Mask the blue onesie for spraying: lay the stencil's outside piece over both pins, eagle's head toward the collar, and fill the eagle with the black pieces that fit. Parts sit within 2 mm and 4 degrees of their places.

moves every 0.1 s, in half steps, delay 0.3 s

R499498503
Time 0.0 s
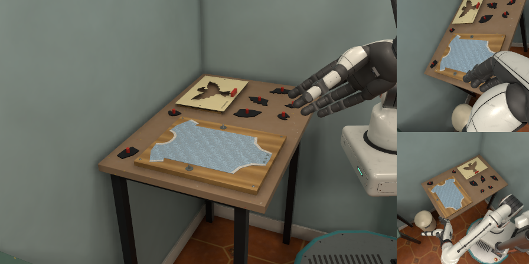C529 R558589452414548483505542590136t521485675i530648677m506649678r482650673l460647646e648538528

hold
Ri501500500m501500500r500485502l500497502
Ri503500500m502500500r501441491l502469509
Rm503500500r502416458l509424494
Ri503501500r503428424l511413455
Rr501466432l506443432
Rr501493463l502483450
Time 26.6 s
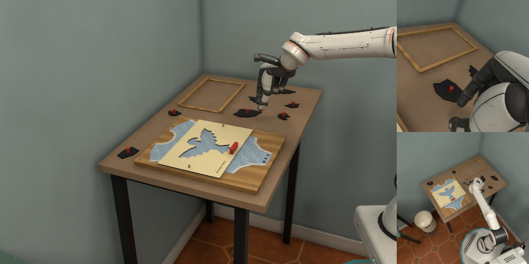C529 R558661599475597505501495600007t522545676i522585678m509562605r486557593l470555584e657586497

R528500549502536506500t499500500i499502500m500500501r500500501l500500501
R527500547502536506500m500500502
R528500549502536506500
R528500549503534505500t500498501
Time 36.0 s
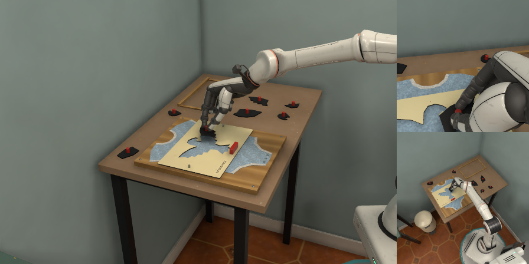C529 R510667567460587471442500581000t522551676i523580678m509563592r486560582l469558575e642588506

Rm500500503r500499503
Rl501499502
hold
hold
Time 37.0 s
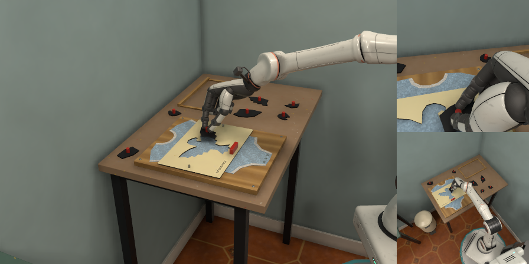C529 R511668567458586472442499582000t521551677i523580679m509563596r486559585l470557577e643587506

R502508499
R500508500
R499506503
R499504503
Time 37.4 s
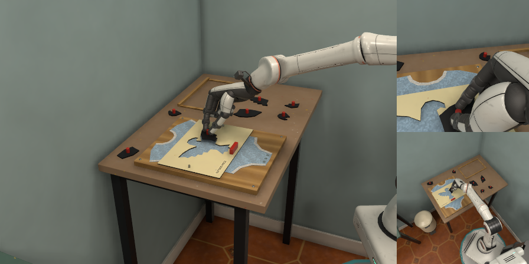C529 R511670567458587473443498582000t521551677i523580679m509563596r486559585l470557577e643587506

R500502500
R500502500
R500502500
R501502502
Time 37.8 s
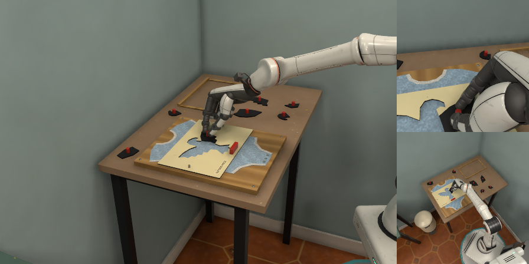C529 R511672568458587473443498582000t521551677i523580679m509563596r486559585l470557577e642588506

R503502501
R502504499
R502506499
hold
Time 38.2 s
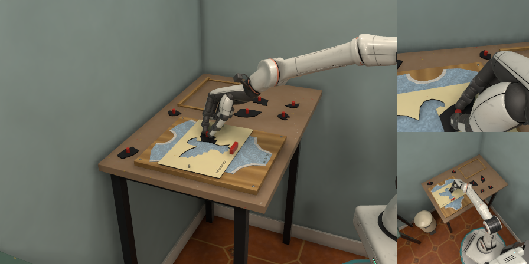C529 R511672568458587473443498582000t522551677i523580679m509563596r486559585l470557577e642588506

Rt500505499
Rt500506498i501495498
Ri501494498m500500499r500501499l500501499
Rt500505499i501496499
R502502499t500502500i500499500r500500499l500500499
R502500499t500499500i500501500m500500501r500499501l500499501
Rt500498500i500501500m500500501
R502498499t500497500i500502500
R502496499i499503500
R500494500t499494500i498507500m500499501r500500501l501500501
R500490500t499490500i498511500m500499505r500500503l501500502
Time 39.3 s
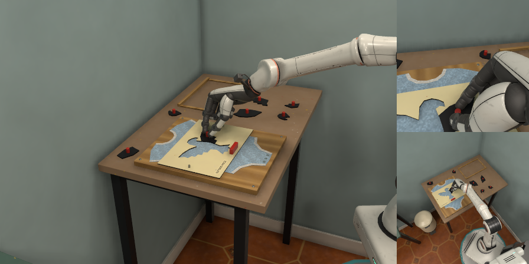C529 R511672568458587473443498582001t522549677i523582679m509563596r486558586l469557578e642588506

R502486499t499487500i499514500m500498505r499501504l500500504
R502480499t500492500m500498505r499501504
R502476499t500496500m499500503r500500503
R502476499m499500503r500500502l501500502
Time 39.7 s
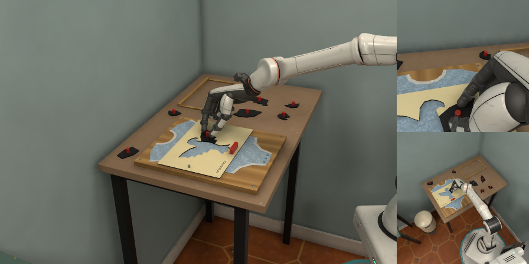C529 R511671568458587473443498582016t521540677i521592679m509562600r486559588l469557580e642588506

R500478500m500501503r500499502
R500486500r500499502
Rl500499501
Rr500499502
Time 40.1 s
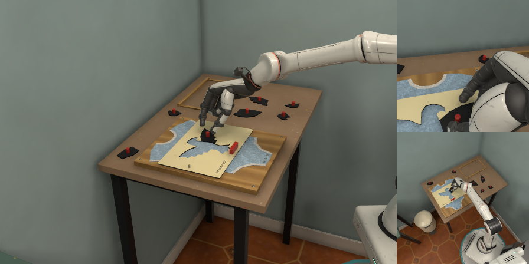C529 R511666568458587473443498582022t521536677i521598679m509561604r486559591l469557583e643587505

Rl501499501
R501498502t500503500i500495500
R496486512t500506500i500493500
R488476529500502500500i500493500
R476480554500506500500t500505500i500493499
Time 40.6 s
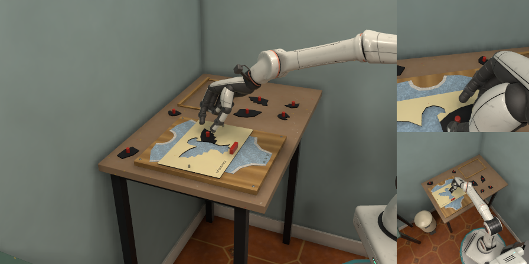C529 R511665568458587473443498582023t521536677i521598679m509562605r486557594l470555584e644587505

R466490575500508500500t500504500
R462496590500508500500t500504500
R461496596498510501500t500502499i500496499m499500499r500500499
R461498596500512500500t500502500i500499500m499500500r500499500
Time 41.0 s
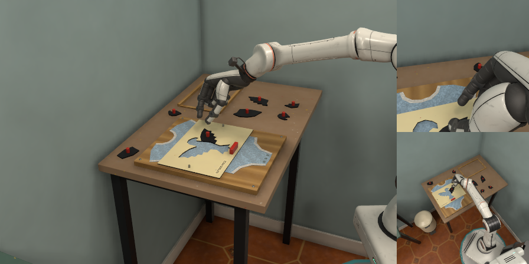C529 R505662579458587474445499584011t521543677i522589678m509562605r486557594l470555584e637590511

R459500597501512502500t500502499i500498499r500500499
R460498594501510502500t500506499i500496499m500500496r500500496l500501497
R461500593501510502500t499500500i500501500m500500501r500501500l500500501
R465508584501510502500t500501500i500499500m501500500r500501500l501500500
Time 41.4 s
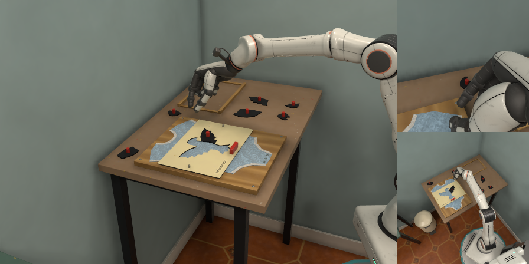C529 R497662598457587475451500587007t522545676i522586678m509562605r486557594l470555584e627595521

R468518572501508502500t500503500i501498500m500500497r500501497l500500498
R480522545t500498501i500502501m499500501r500500501l500500501
R492522517i499503501m499500502
R498510501r500500503l500500502
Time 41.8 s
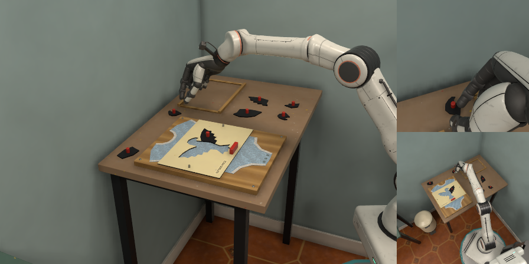C529 R488664620456587478457501590004t521548676i523584677m509562603r486558592l470556583e612610537

Ri500501500r500500501
R501498497
Rl501500500
R502500499
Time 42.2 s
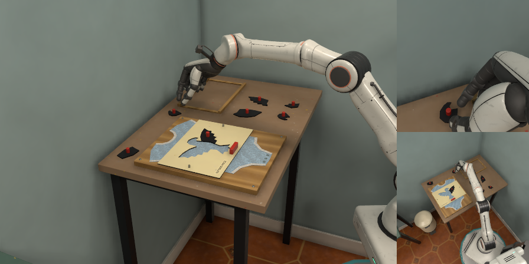C529 R486667622455587478457501590007t521546677i522587678m508562605r486558594l469556585e610612539

R494506499
R486516500
R478524500
R476526499t500502499i500498500
